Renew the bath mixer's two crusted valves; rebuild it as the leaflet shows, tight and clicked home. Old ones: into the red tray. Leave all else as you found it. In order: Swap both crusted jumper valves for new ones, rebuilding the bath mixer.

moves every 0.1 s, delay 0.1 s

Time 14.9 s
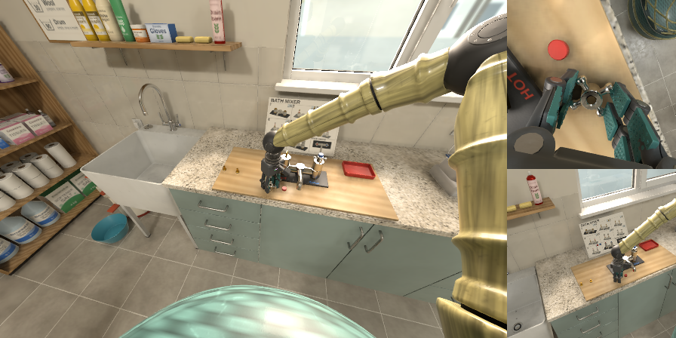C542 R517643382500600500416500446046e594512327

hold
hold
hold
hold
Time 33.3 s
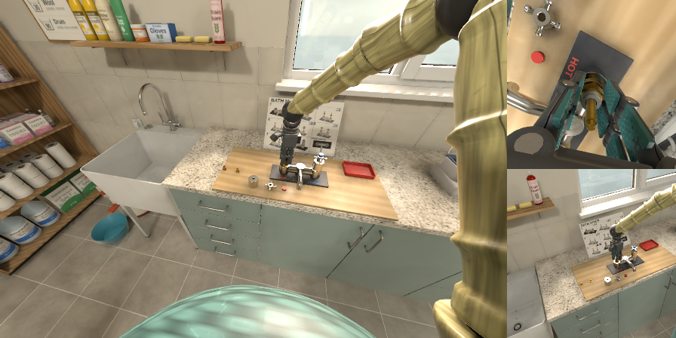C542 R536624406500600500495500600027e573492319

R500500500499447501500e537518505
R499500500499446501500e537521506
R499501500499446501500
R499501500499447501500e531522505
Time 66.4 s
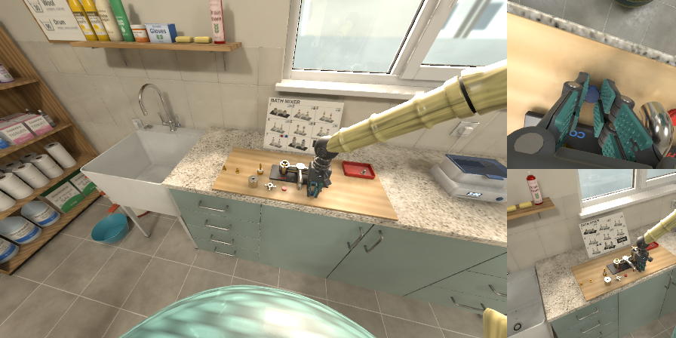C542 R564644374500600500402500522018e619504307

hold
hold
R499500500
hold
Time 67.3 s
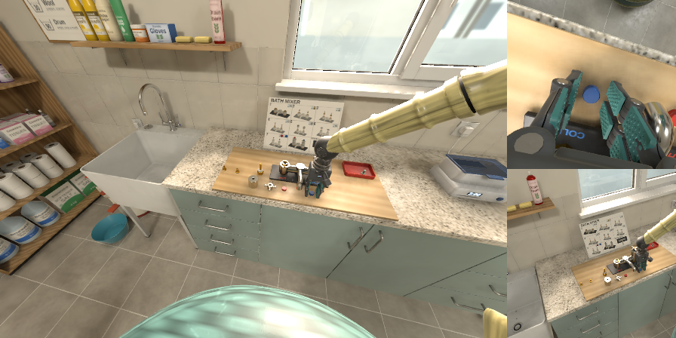C542 R564642373500600500402500521036e620502304

R501459505500489500500e514492480
R503453508500485500500e515493479
R504452510500482500500e514494481
R504451513500481500500e513497484
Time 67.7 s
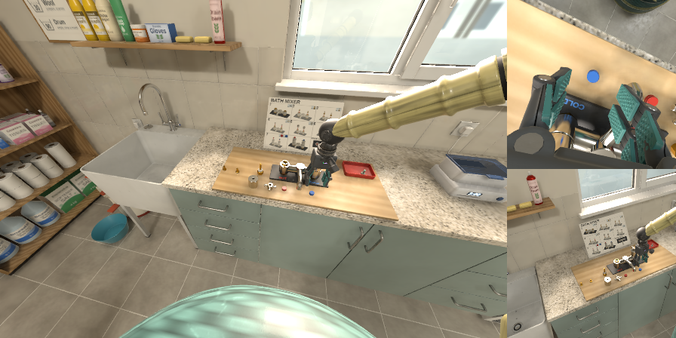C542 R565626375500600500400500507062e624499298

R505452516499481500500e511499488
R507456522499481500500e507502494
R509463529500481500500e504505502
R512481535500481500500e502513513
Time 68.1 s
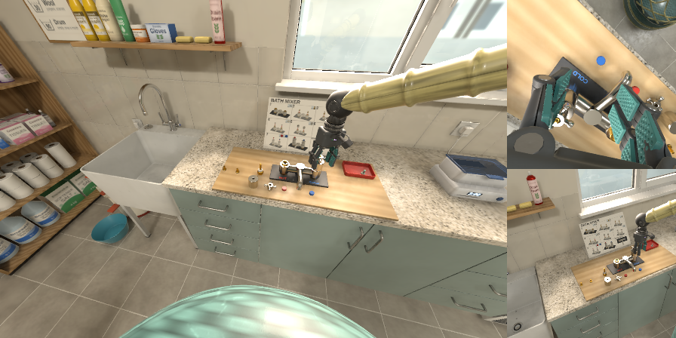C542 R567605382500600500402500478062e629498292

R513501537500481500500e500520521
R509515529500483500500e499521521
R506517518500487500500e500516515
R502510507501492499500e501509508
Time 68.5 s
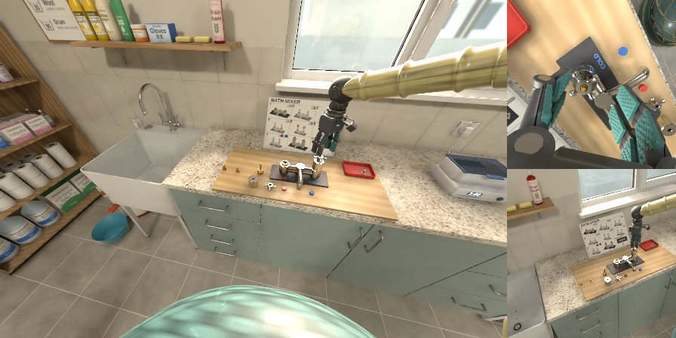C542 R572603396499600500412499452062e630505298

R500503501501497499500e500503502
hold
hold
hold
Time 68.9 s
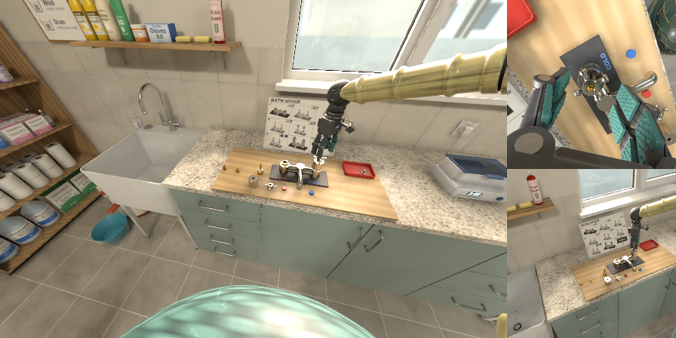C542 R573605398500600500416500446062e630507301

hold
R499509500
R500518501
R500521501
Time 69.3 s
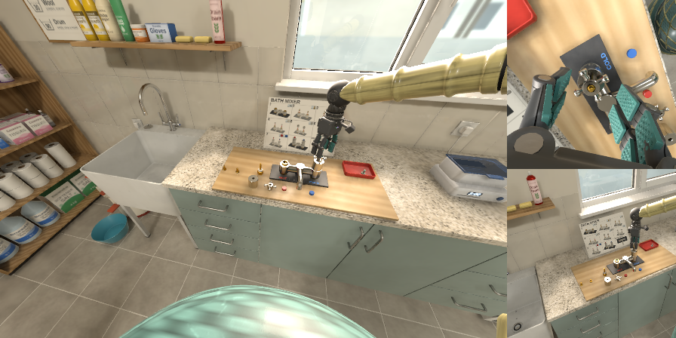C542 R573606399500600500416500446062e630508301

R500518500
R500511499
R499505499
R499502500
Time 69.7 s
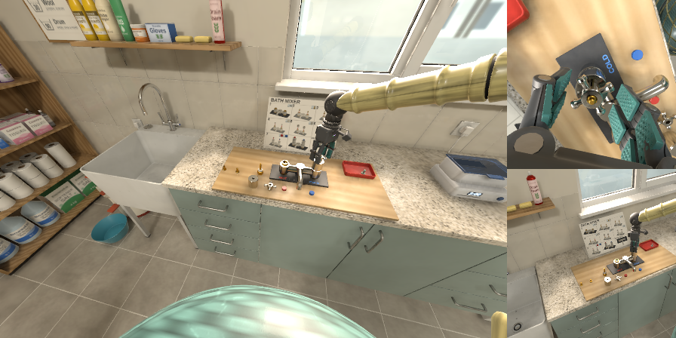C542 R573614399500600500416500446062e629510304

hold
hold
R500499500500500500460
R500499500500500500460
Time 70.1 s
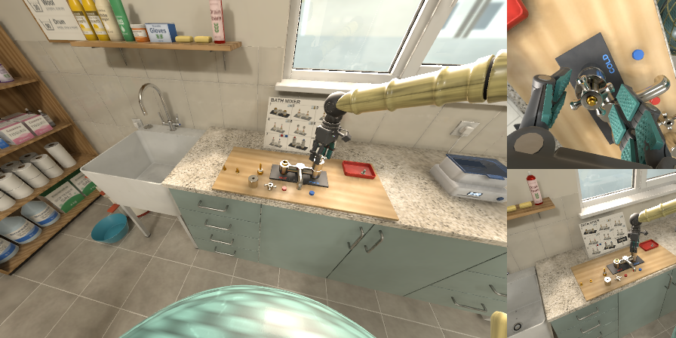C542 R573615399500600500416500446062e629510304

R499500500500500500460
R499500500500500500460
R500500500500500500490
R500500500500500500490
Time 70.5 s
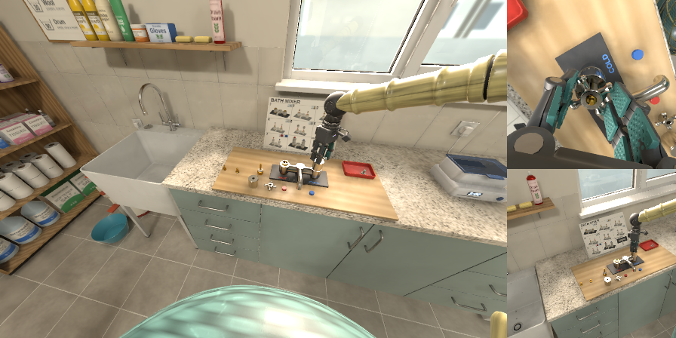C542 R573614399500600500416500446046e629510304

R500500500500500500490
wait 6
R500501500
hold
hold
R500494500
R500486500e502497496
R499474500e502493493
R500469497e502489489
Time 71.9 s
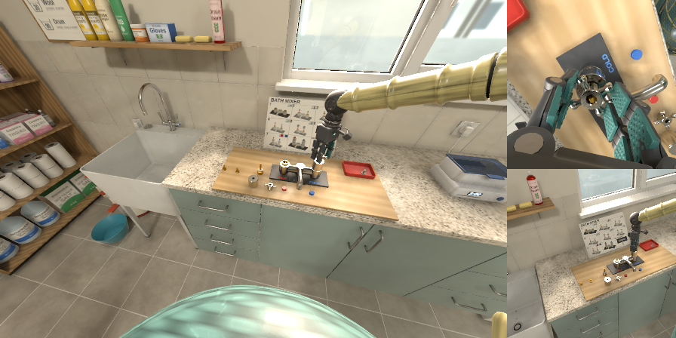C542 R573612398500600500416500446046e630509303

R504477481e510488480
R507493464e519491472
R509512459e521498474
R509528463e518505482
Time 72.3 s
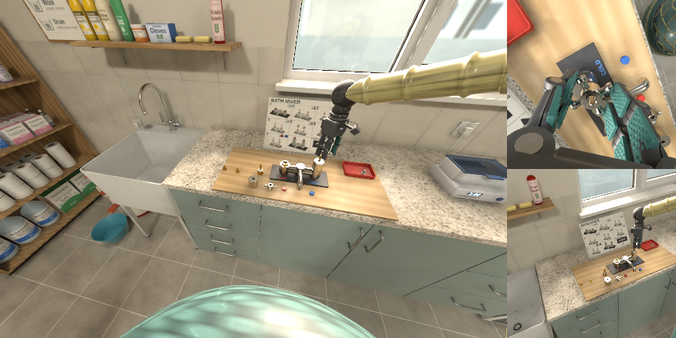C542 R575604391500600501416500446046e634505294

R506539470e515509491
R505543474e512511497
R504544476e510513500
R504544479e508514503
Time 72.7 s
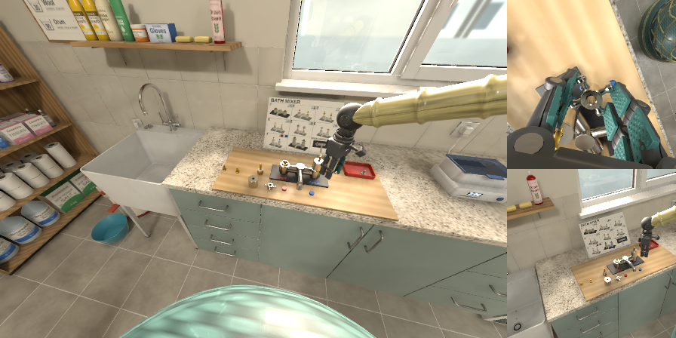C542 R578619377500600500416500446046e641508289

R503542483e506513505
R503537486e504512507
R501527492
R500518497
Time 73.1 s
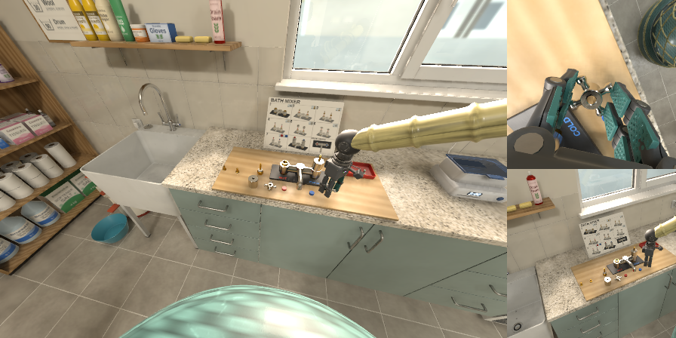C542 R580638369500600500416500446046e643514291

R499510500
R499505500
hold
hold
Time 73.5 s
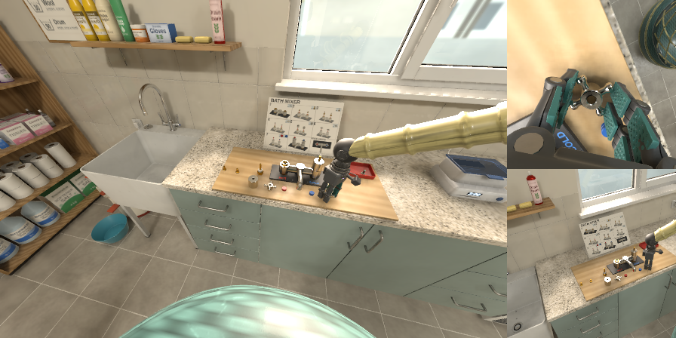C542 R580643369500600500416500446046e643516294

R500502499500500500516
hold
hold
hold
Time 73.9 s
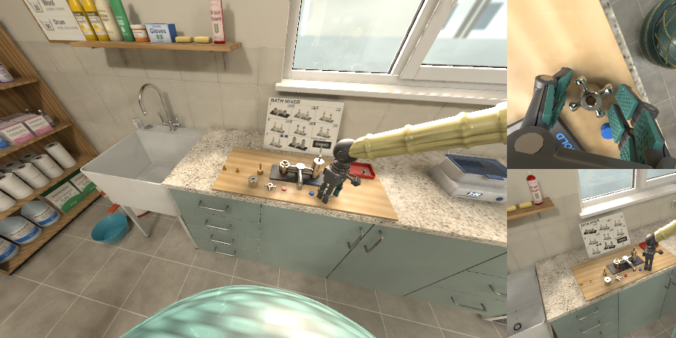C542 R580644368500600500416500446063e643516294

hold
hold
R499486501
R499470501500501500500e503490487
R498458505500507500500e501485485
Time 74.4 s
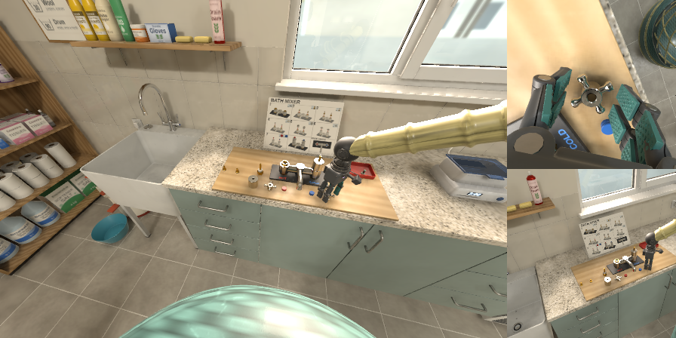C542 R580640368500600500416500446063e643515293

R497454511500514500500e495481488
R495453518500519500500e488478493
R494455523499522500500e483479499
R493459529499523500500e479481506
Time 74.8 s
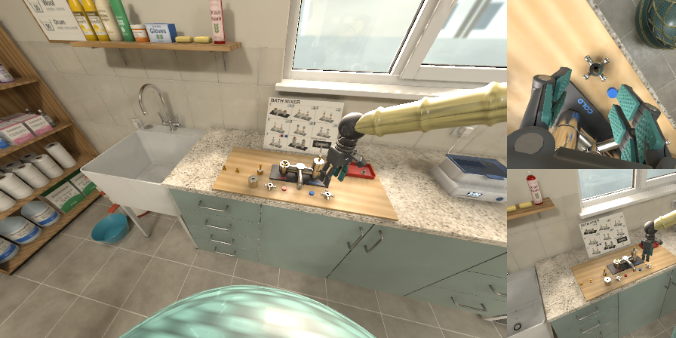C542 R579620374500600500406500467062e641507288

R492464536500523500500e475484513
R491475540500523499500e472489520
R490485541500523499500e471494525
R491494534500520500500
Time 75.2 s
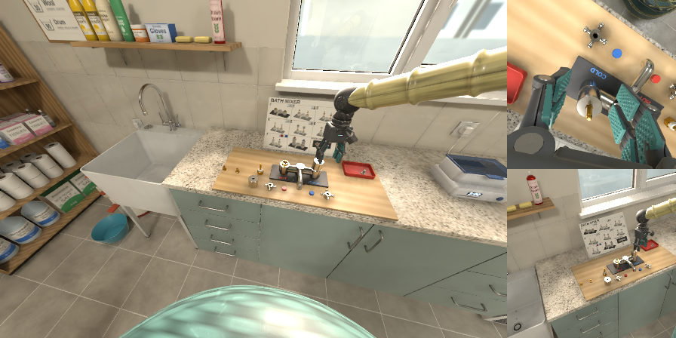C542 R575606390500600500400500502062e631500293

R494499524501516500500
R498501512501510500500
hold
R500500500
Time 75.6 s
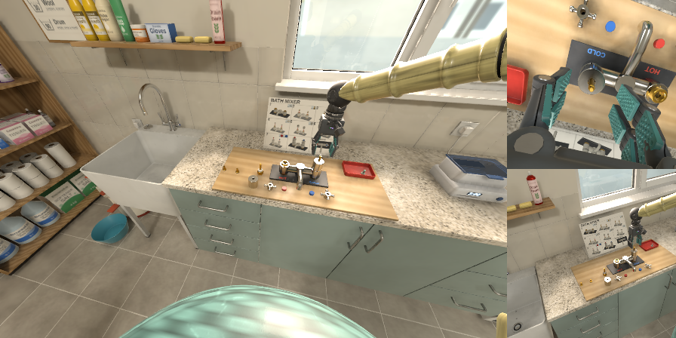C542 R573606399500600500402500522062e622500301

hold
R499501500
R499508499
R499517499
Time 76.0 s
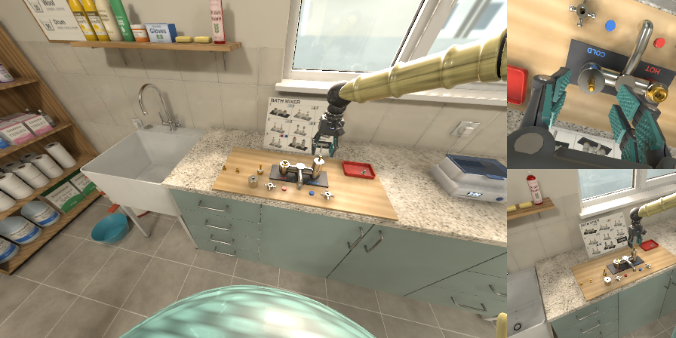C542 R573606399500600500402500522062e622500301

R500527499e501510509
R500532500e501513511
R500528499e500511510
R499520499e500508507
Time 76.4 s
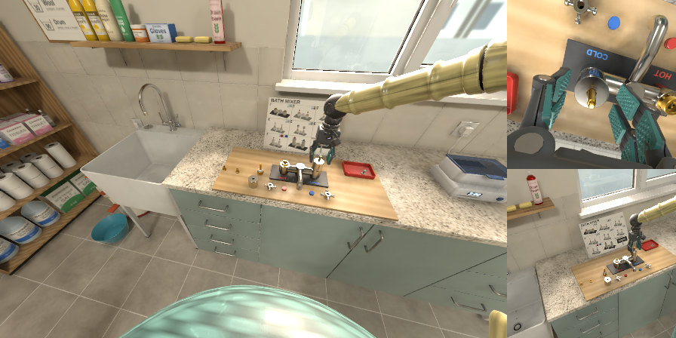C542 R573619398500600500402500522063e622504305

R499511499e500505504
R499505500
hold
R500500500
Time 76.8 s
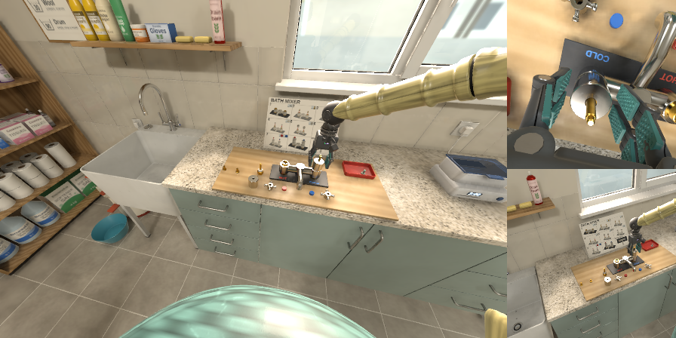C542 R573623399500600500402500522063e622506306

R500500500500500500460
R500500500500500500460
R499499500500500500460
R499499500500500500460
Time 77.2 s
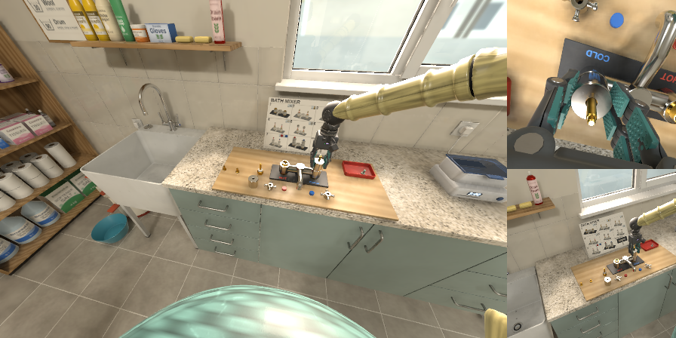C542 R573623399500600500402500522043e622506306

R499499500500500500490
R499499500500500500490
R499499500500500500490
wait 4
R499492500
R499483500
R500473499
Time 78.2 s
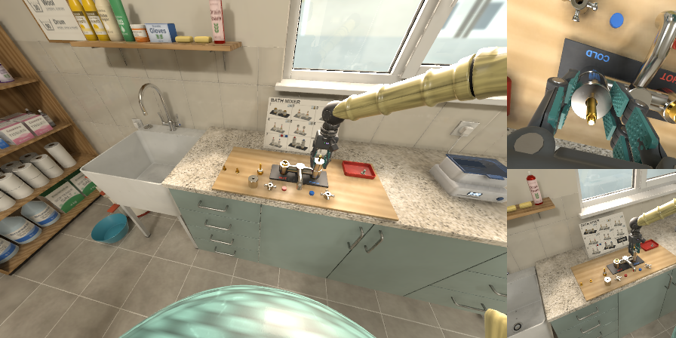C542 R573622398500600500402500522043e622505306

R500465499e502488488
R500458500e502487486
R502458498e502487485
R511472486e510489478
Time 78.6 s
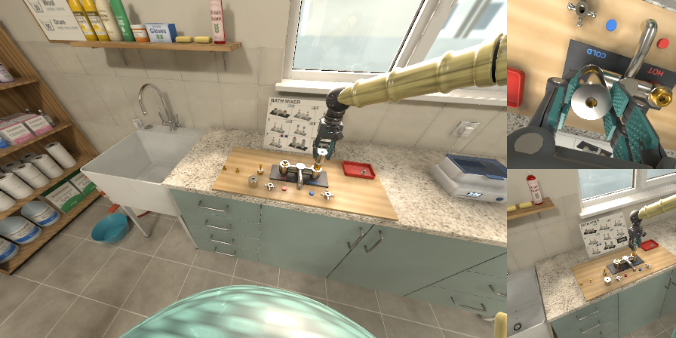C542 R573605398500600500402499522043e623498299

R521492472e521494473
R527511466e526500473
R527521468e524504477
R524528471e522507482
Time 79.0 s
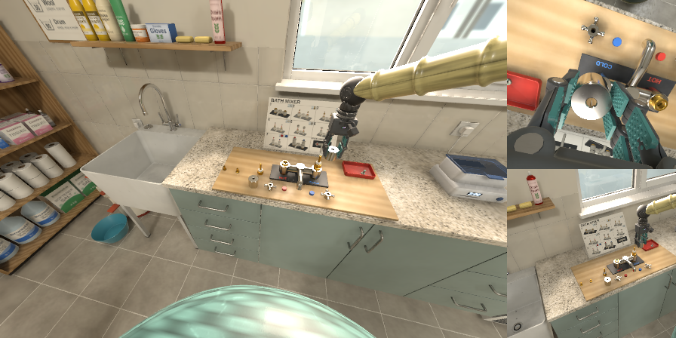C542 R581602389500600501402499522043e630497290

R521529472e520508484
R521531473e519509486
R521533473e518510488
R520535475e516511490
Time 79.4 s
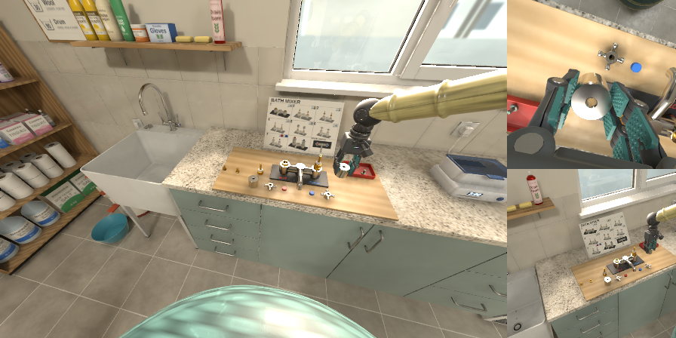C542 R591615376500600500402500522043e640500282

R517536477e514512493
R513535482e511512498
R509532487e507511503
R505526493e503509506
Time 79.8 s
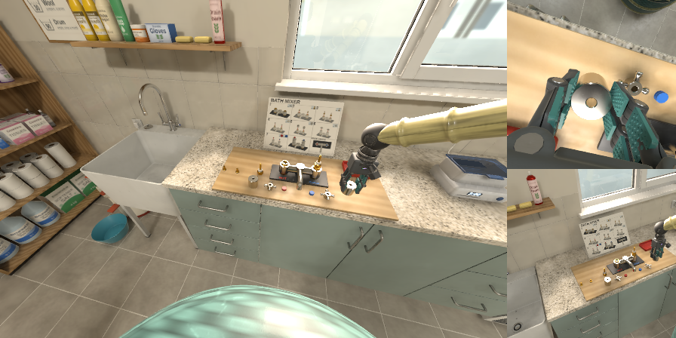C542 R599631367499600500402499522043e646506279

R501517499e500506507
R499510500e499504506
R499505500e500502503
Re500501501
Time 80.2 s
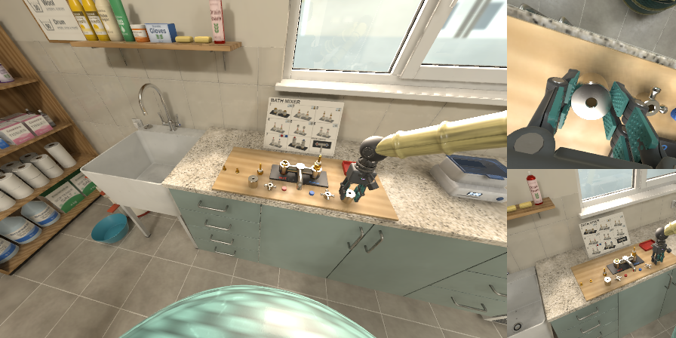C542 R600640365500600500402500522043e646509282

hold
R500502500
hold
R500502500500500500519
hold
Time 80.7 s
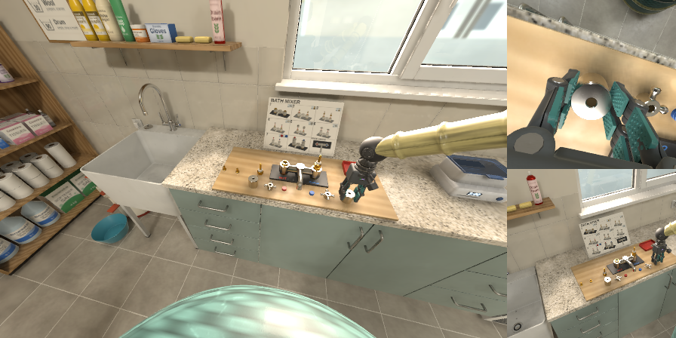C542 R600640365500600500402500522043e647509282

hold
hold
hold
hold
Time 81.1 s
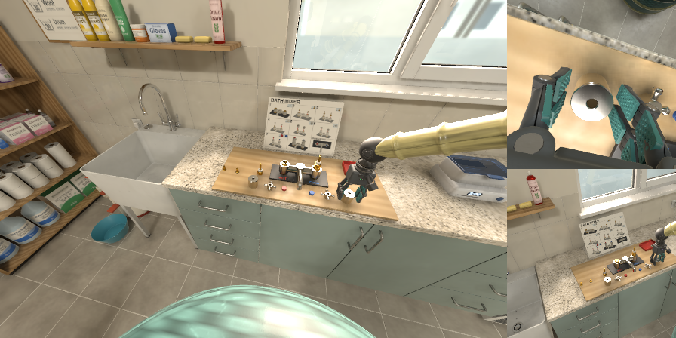C542 R600641365500600500402500522062e646509282

hold
R499494500
R499488500
R499480499
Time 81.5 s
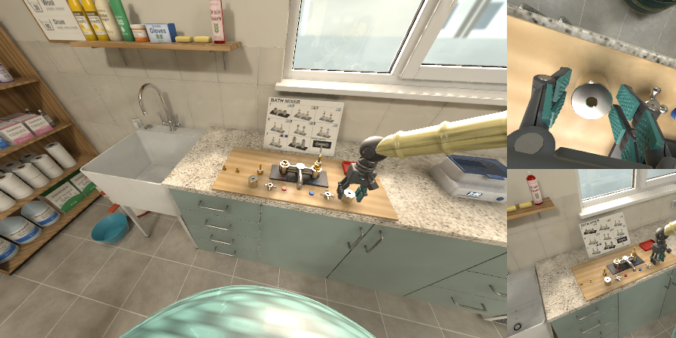C542 R600639365500600500402500522062e646509282

R498474501500501500480e500491488
R494466508500507499500e495487492
R488461515500515499500
R482461521500521500500
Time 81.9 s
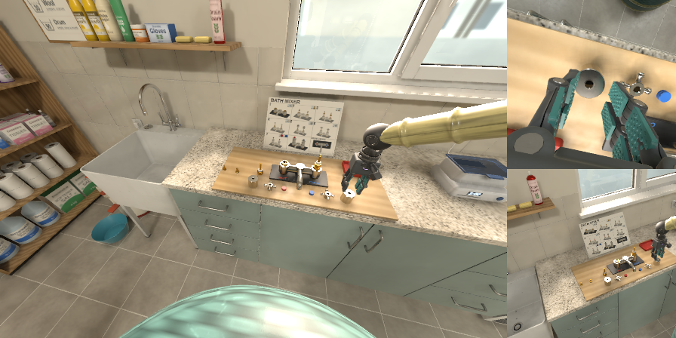C542 R598626367500600500404500529042e645504278

R479464524500524500500
R478468527500525500500e470481516
R476472530500525500500e469484519
R474477532500526500500e465486523
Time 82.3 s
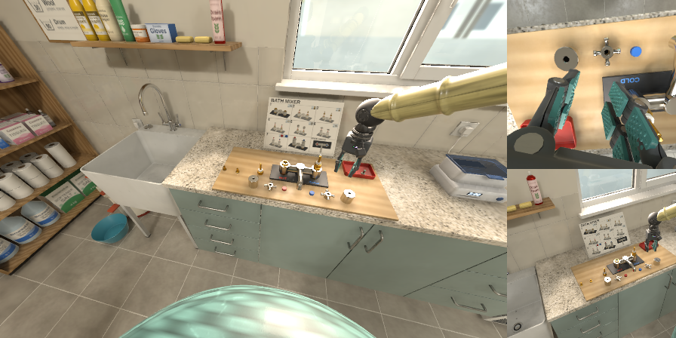C542 R590611378500600500421500561042e634495282

R472482533500525500500e463488525
R472489533500525500500e463492527
R475496531500525500500e464495527
R481501525501522500500e470497522
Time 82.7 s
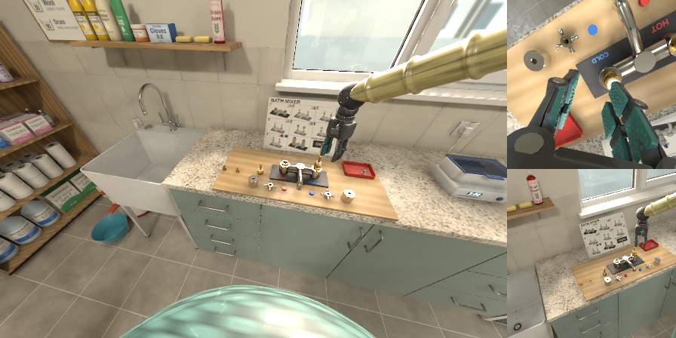C542 R578604392500600499450500587042e618489293

R486503517501518500500e478499515
R493502508501510500500
hold
hold
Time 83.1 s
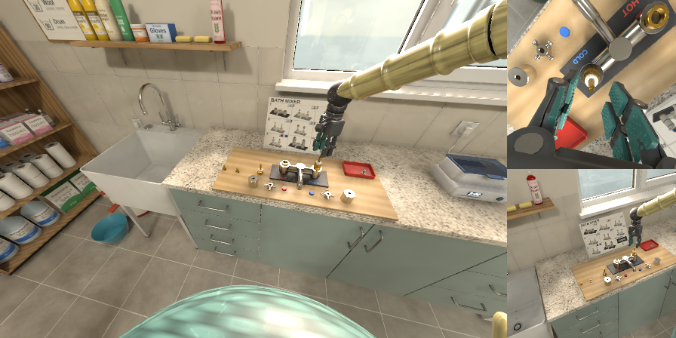C542 R573605399500600500470500595042e608489300

R500500499500500500500
hold
R499505500500502500500
R500512499500503500500
